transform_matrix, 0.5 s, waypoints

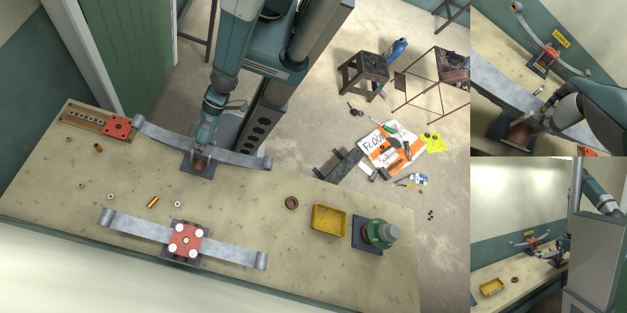R 118 407 135, 0 0 -100, 18 98 0, 8, tips 16 32 124, 15 67 126, 6 43 74. Base. Camera 83 741 866, -10 -41 -91, -95 -23 21
matrix: -0.984 0.180 -0.001 0.118 0.180 0.984 0.002 0.407 0.001 0.002 -1.000 0.135; gripper: 0.008; thumb: 0.016 0.032 0.124; index: 0.015 0.067 0.126; middle: 0.006 0.043 0.074
base: 0.000 0.000 0.000

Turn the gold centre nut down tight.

matrix: -0.990 0.144 -0.001 0.104 0.144 0.990 0.000 0.418 0.001 0.000 -1.000 0.135; gripper: 0.006; index: 0.015 0.062 0.125; middle: 0.006 0.044 0.074
